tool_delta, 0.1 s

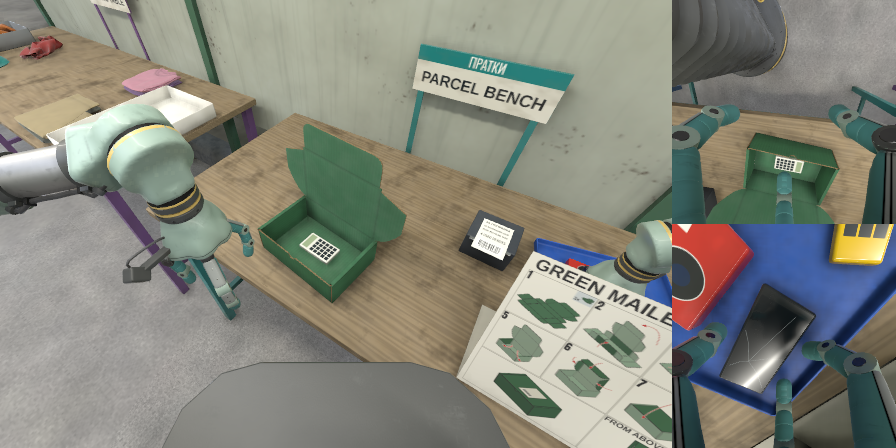R 565 633 309, 0 100 -1, -31 0 -95, 71, tips 0 -71 146, 26 15 147, -26 15 146. L -187 422 264, 9 99 -5, -100 9 0, 100, tips 0 58 147, 50 -29 147, -50 -28 147. Base. Head 0 48. Camera 661, 0 75 67, 100 0 0

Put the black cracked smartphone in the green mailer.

R500500510500500500501t500500500i500500500m500499500 L500500500500500500499t500500500i500500500m500500500 B500500500
